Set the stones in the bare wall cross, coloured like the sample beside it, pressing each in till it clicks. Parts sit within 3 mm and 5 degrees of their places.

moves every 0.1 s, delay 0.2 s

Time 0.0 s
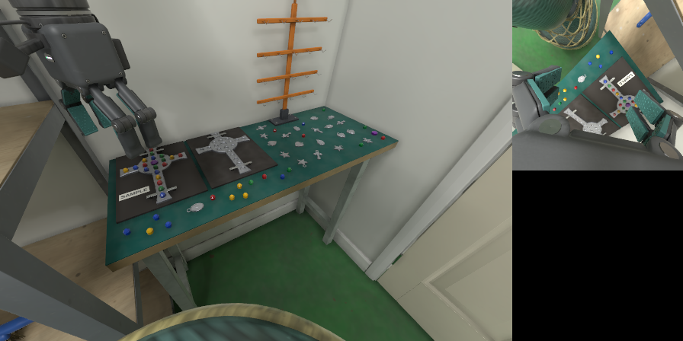C540 R447542319500600500414500551112e564483293

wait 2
R501503502502497500500e502496496
R503508504506493501500e504491489
R505511506509488502500e506486482
R507514507512483501500e508482475
R510515509514479501500e509478470
R513516510516477500500e510476465
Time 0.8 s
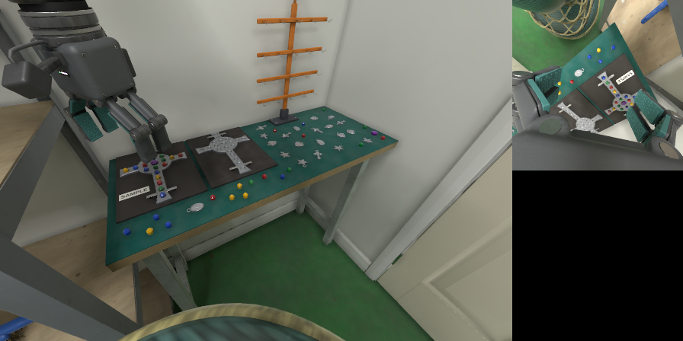C540 R448546322497600509408494538112e566480289

R516515510516475499500e510476462
R517513508516474497500e509478461
R517510505515476496500e508481463
R516508502513479496500e507484466
R513506501510483496500e505487472
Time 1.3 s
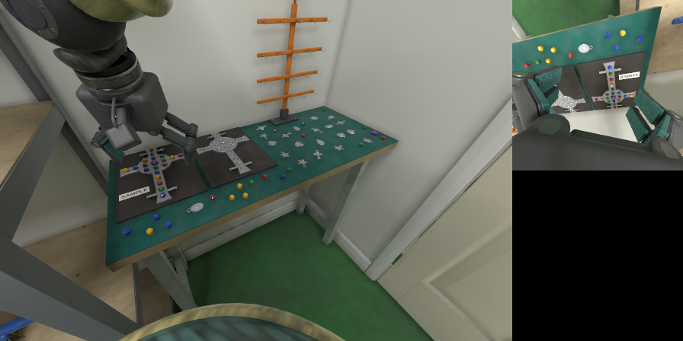C540 R456555327490593535401492491112e571468271

R509504501507487497500e503491479
R505502500504493498500e502495489
Re501498496
R500500500500500500500
hold
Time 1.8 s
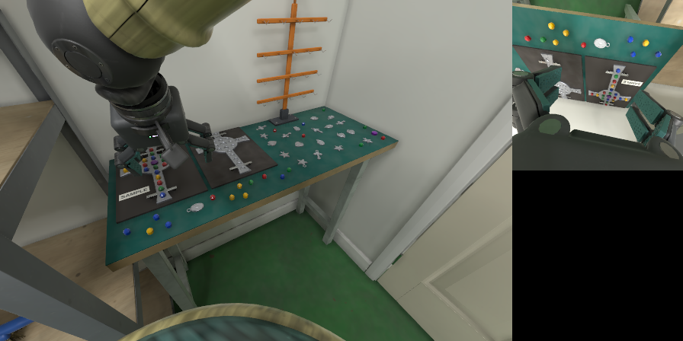C540 R461557327484588544406500467112e574462258

hold
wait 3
R494504498501497500500e502505510
R487510496502494501460e502510520
R481519494502493501460e494508519
R477526492503492501460e483503513
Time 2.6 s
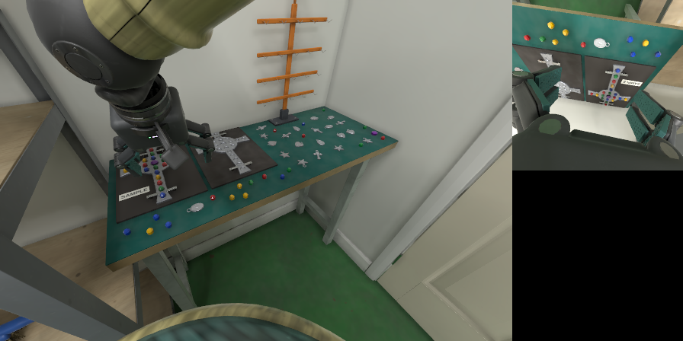C540 R460558327484588544406500465112e574463260

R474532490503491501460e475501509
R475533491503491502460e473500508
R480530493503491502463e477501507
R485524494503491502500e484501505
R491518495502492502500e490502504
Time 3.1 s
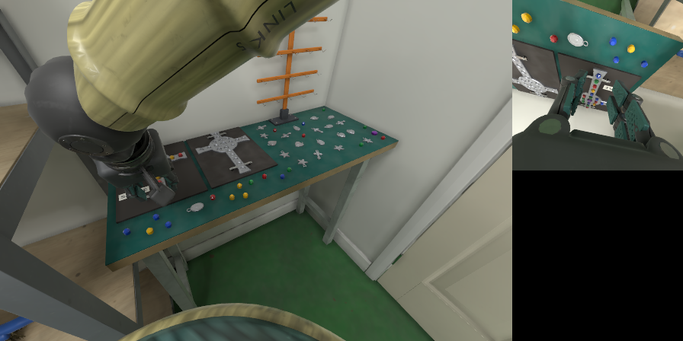C540 R448572322475585546413500451034e564465267

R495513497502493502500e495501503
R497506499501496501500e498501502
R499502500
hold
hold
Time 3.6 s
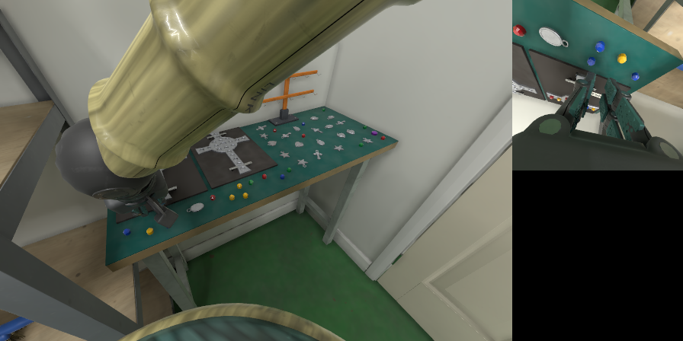C540 R443581320467583545420500440020e559465269

hold
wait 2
R507499501502500501500e512503504
R515498503503500503500e524506507
R521498505504500504500e526503500
R522499506505500503500
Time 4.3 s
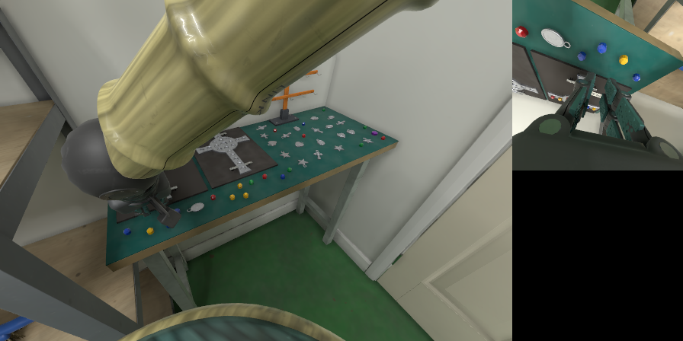C540 R445581321466582546420500440020e561466270

R518500504505500503500
R513502502504500503500
R507502501
R502501501501500500500
hold
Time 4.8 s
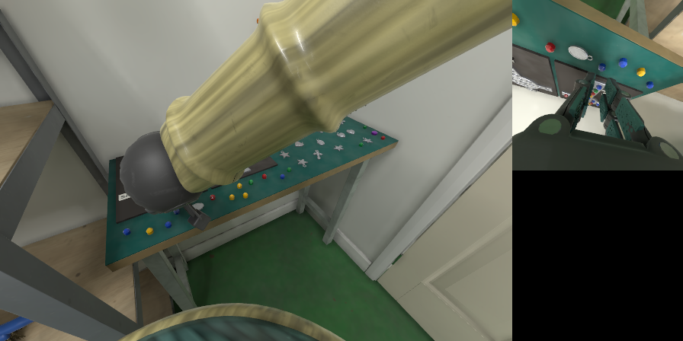C540 R454581323461576552420500440020e571466268

R499500500
hold
hold
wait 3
R501501498
R502503496
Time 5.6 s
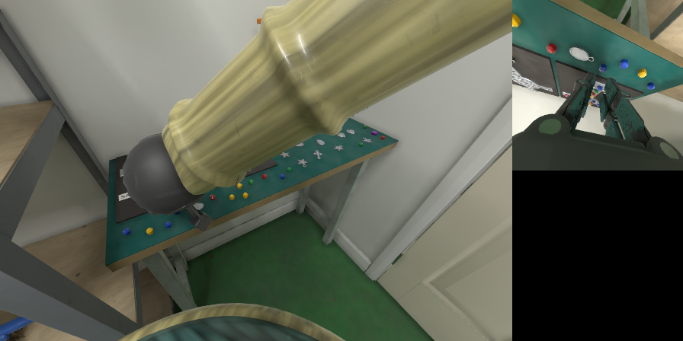C540 R454581323461575553420500440020e571466267

R502504497
R501505499
R498508502
R496510505
R496509505
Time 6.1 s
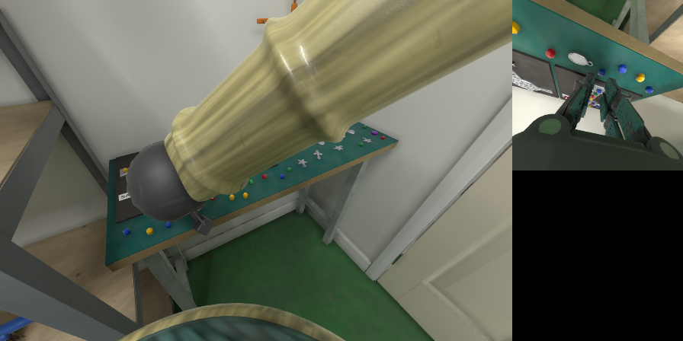C540 R455583322461575553420500440020e571466268

R497507504
R498506503
R498505503
hold
hold
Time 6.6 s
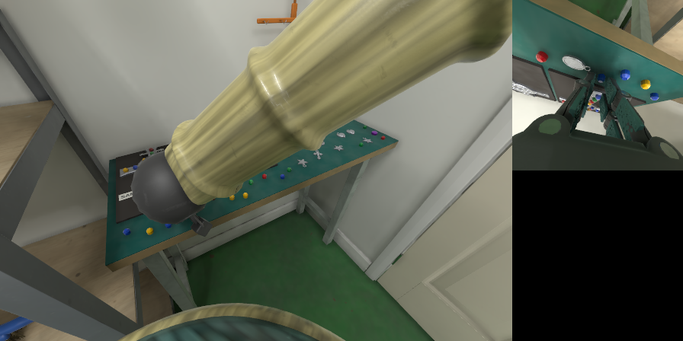C540 R453587324461576553420500440020e568468272

R499499501
R499496501
hold
R500497500
hold
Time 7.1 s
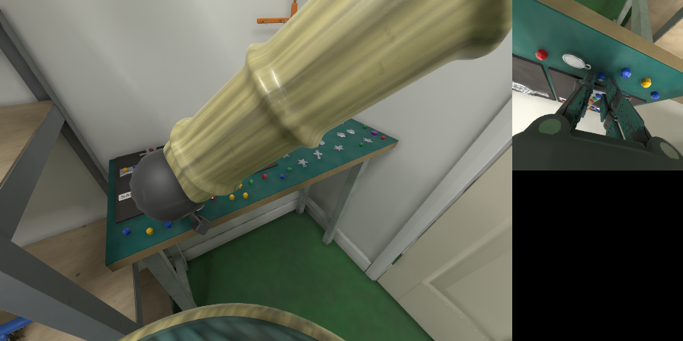C540 R453586325461576553420500440020e568468272

hold
R500500500500500500480
hold
hold
hold
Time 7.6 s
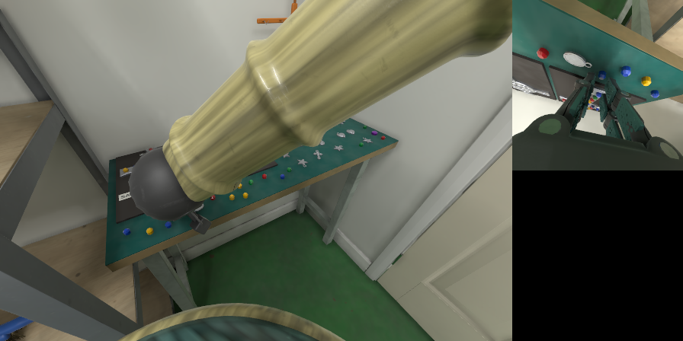C540 R453586325461575553420500440014e568468272

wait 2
R503493497
R507486496
R514481506500501500500
R521481521500502500500
R529483532499502500500
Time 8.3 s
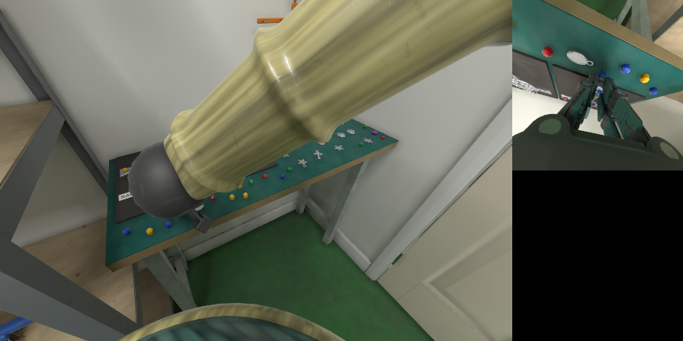C540 R455583324461575553420500440011e570466269

R533487537500503500500
R535493539500504500500
R535497538500504500500
R536500540501504500500
R535503539501504499500
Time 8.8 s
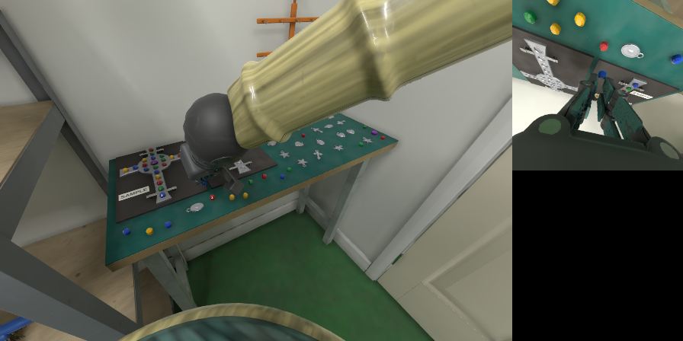C540 R470575340463576554417499444011e586470268

R529506533500503499500e514510507
R524508526500503500500
R517509518501503500500
R510508511500503500500
R504504505
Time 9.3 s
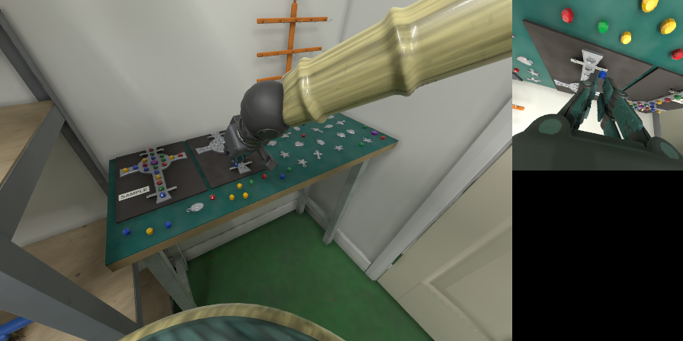C540 R487577359466576556414499449011e597477272

hold
hold
hold
hold
hold
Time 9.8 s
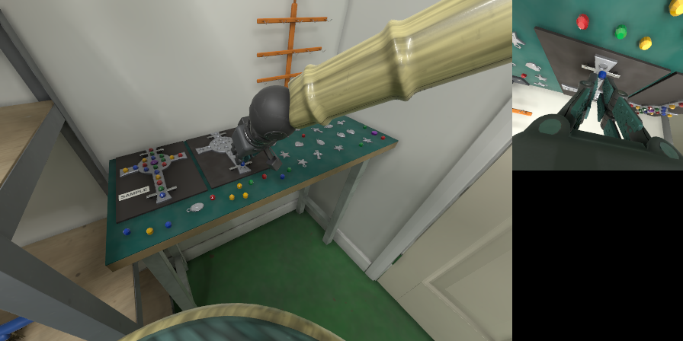C540 R490579362468576557413500451011e598477273

hold
R500505501
R500510502
R499511502
R499509500
R499511500
R499515501
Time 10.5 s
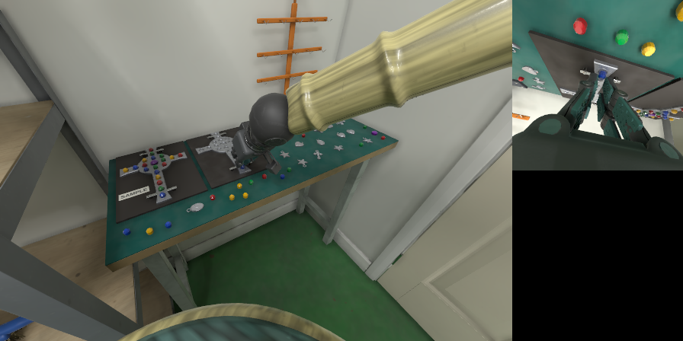C540 R490583363468576557413499451011e597478275

R499516502
hold
hold
R499506501
R500500500
R500498499
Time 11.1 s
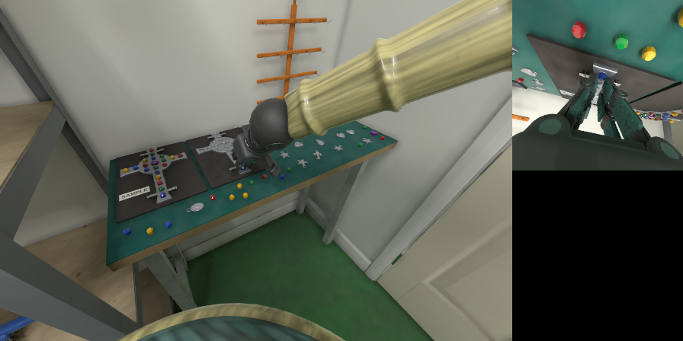C540 R490584363468575558413500451011e596479276

hold
hold
R500498499500500500510
R500498499500500500508
hold
hold
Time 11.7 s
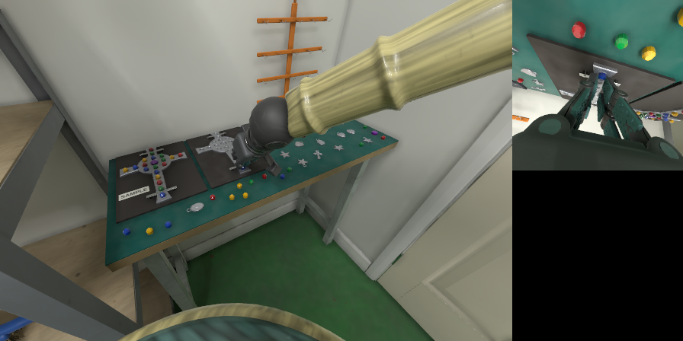C540 R490584362468575557413500451013e596478275

hold
hold
R500494500
R501488498
R506488487500498499500
R512493476500496499500
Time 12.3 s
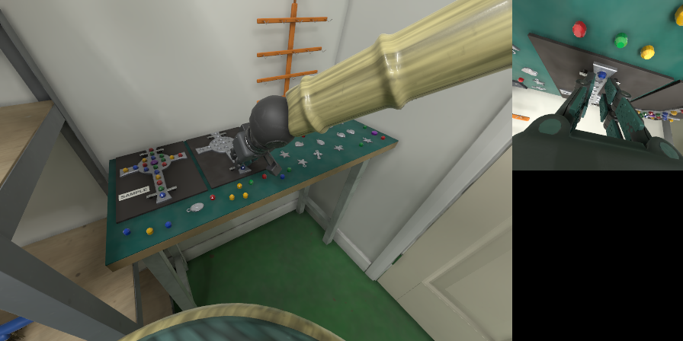C540 R490583362468575557413500451019e596478274

R514500472500494500500
R512506474500493501500
R509509481500493500500
R506507487500494500500
R503504493
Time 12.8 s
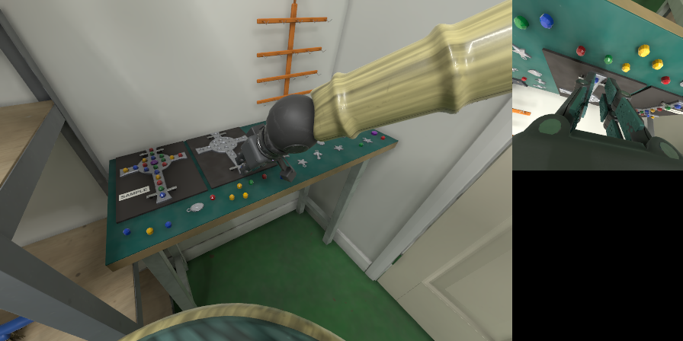C540 R495580351463575555417500444019e606478266

hold
hold
R499500501
hold
hold
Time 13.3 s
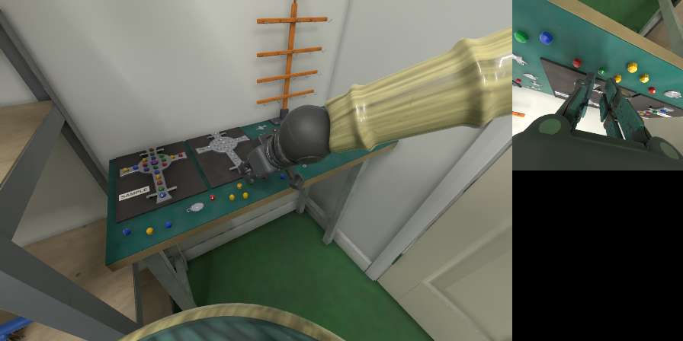C540 R497582348461575553420500440019e610479265

hold
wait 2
R500505500
R499510501
R498510503
R497508504
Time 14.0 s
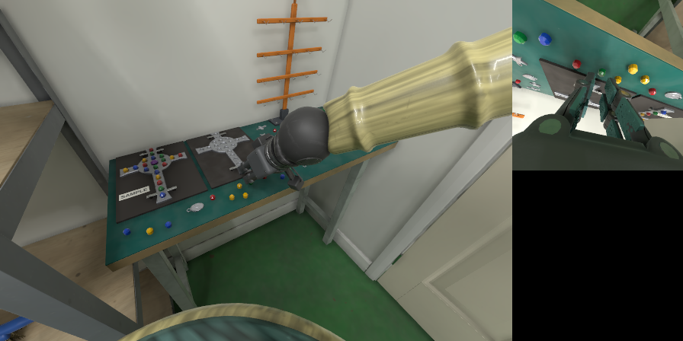C540 R497584348461575553420500440019e610479265

R498506503
R498505502
hold
hold
R500499501
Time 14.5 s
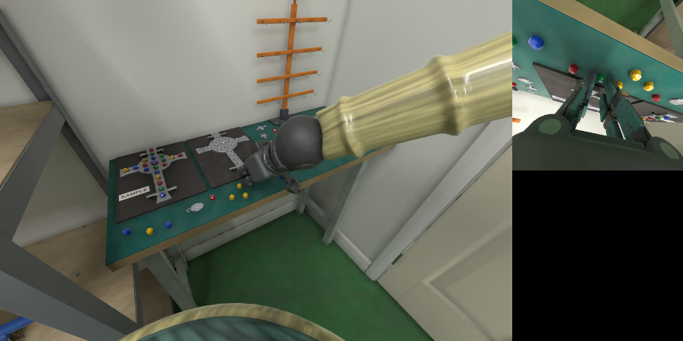C540 R496587349460575553420500440019e609481269

R500496501
hold
hold
hold
R500499500500500500480
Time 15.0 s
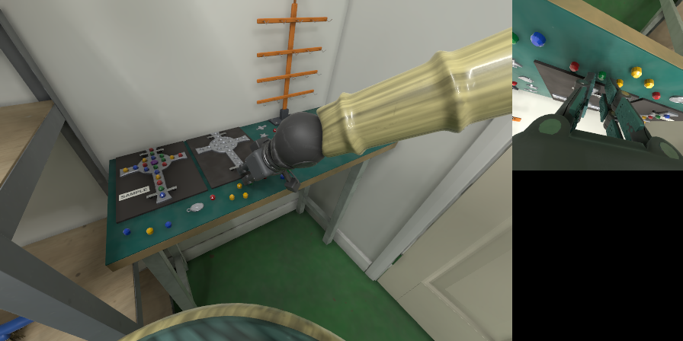C540 R496586349461575553420500440019e608480268

hold
hold
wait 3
R502495497
R503489496
R498484504500497500500
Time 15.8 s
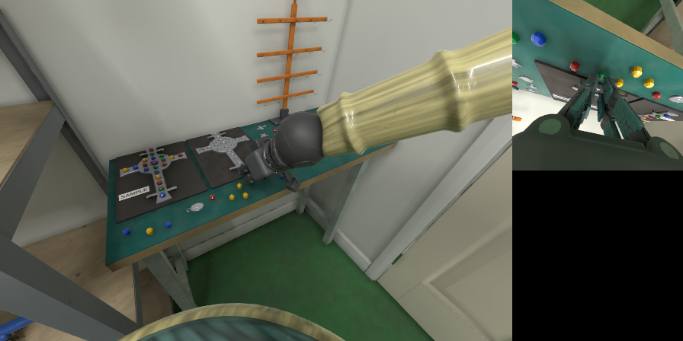C540 R496586349461575553420500440011e609480268

R491484516500495500500
R484488528499493500500
R481493533500490500500
R483498531500489500500
R487501525501490500500
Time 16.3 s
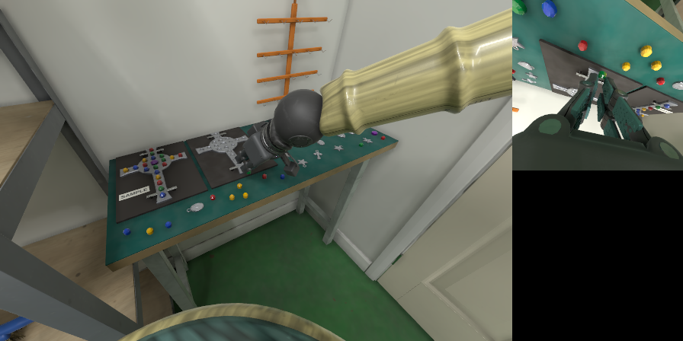C540 R493579355457576550424500435011e611483270

R491503517501490500500
R494505510500492501500
R498504505500496501500
hold
hold
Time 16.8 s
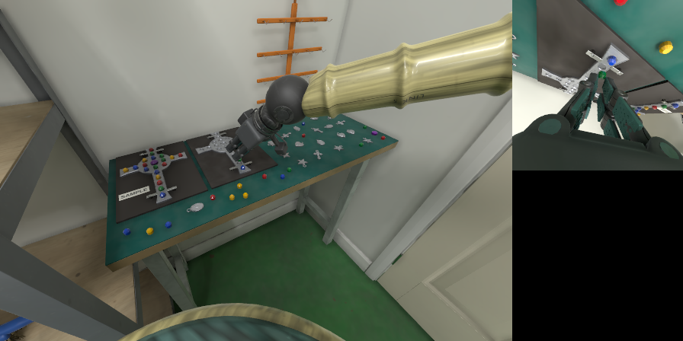C540 R486579367449576541437500422011e616500286

hold
hold
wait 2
R499505501
R499509501
R499510501
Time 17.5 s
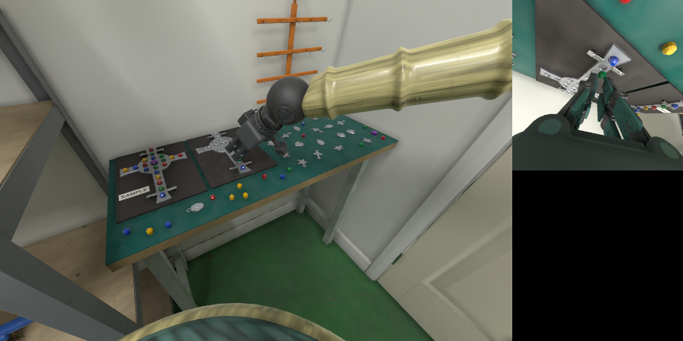C540 R486580367448575541438500421011e616501287

R500508500
R500511501e496499503
R499515501e494499504
R498515501e495501505
Re496503505
